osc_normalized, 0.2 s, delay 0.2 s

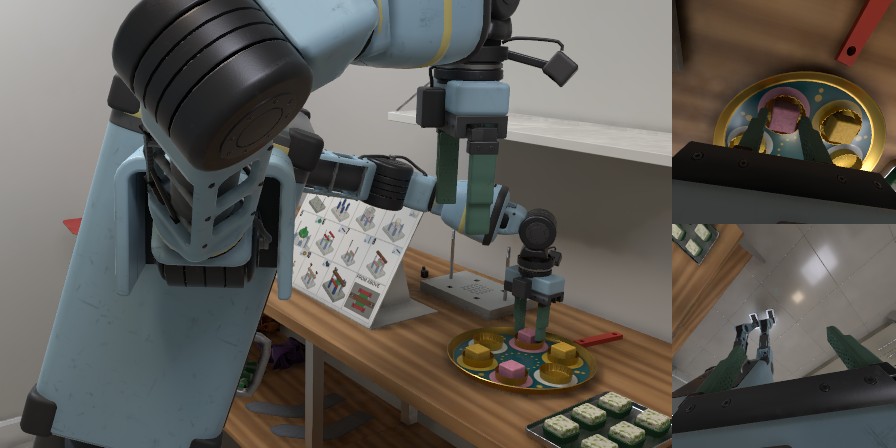R 290 -320 441, 0 0 -100, 0 -100 0, 110. L 616 312 35, 0 -1 -100, 50 -87 1, 42. Base. Camera 107 -999 603, 9 96 -25, 100 -9 2

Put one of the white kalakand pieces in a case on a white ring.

[0.000, 0.000, 0.000, 0.000, 0.000, 0.000, -1.00, -0.111, -0.023, 0.234, 0.018, -0.018, -0.042, 0.24, 0.000, 0.000, 0.000]
